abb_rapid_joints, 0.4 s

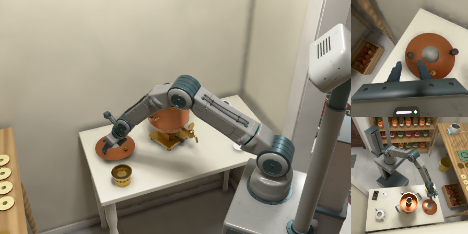R joints -1 57 -7 82 3 9 7, 776 -61 95, 53 -10 -84, -19 -98 0, 40. Torso joints 534. Base. Camera -27 1106 1356, 30 -72 -62, -92 -38 0
MoveAbsJ [-0.6,57.1,-6.6,81.5,2.9,9.2,7.1], vmax, fine, tool0;
g_MoveTo 39.7;
Set_torso [533.8];
Set_base [0.0,0.0,0.0];

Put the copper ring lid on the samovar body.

MoveAbsJ [-0.5,58.4,-6.7,80.1,3.0,9.4,7.3], vmax, fine, tool0;
